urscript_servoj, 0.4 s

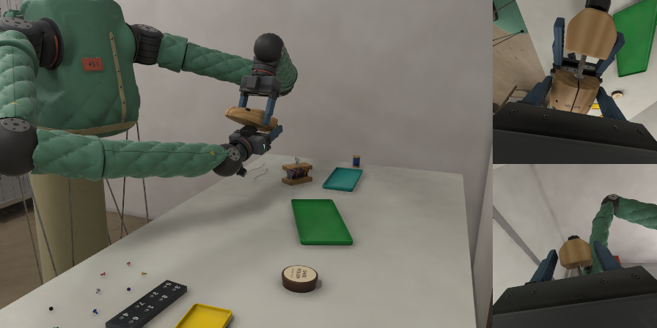R joints 66 32 -91 102 31 30 36, 700 164 221, 0 96 27, -100 0 0, 69. L joints 68 44 -64 115 88 -86 -25, 697 92 258, 0 -38 -93, 100 -3 1, 82. Torso joints 715. Camera 1408 -906 459, -57 78 -26, 81 59 0
servoj([1.1451, 0.5511, -1.5894, 1.7736, 0.5373, 0.5316, 0.6327]) # right
rq_move(96) # right
servoj([1.1873, 0.7695, -1.1105, 2.0153, 1.5392, -1.4942, -0.4301]) # left
rq_move(64) # left
set_torso([0.715])

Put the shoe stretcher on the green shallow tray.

servoj([1.1489, 0.5795, -1.5987, 1.7837, 0.5301, 0.5460, 0.6426]) # right
rq_move(79) # right
servoj([1.1987, 0.7730, -1.1111, 2.0165, 1.5513, -1.4979, -0.4292]) # left
rq_move(87) # left
set_torso([0.714])
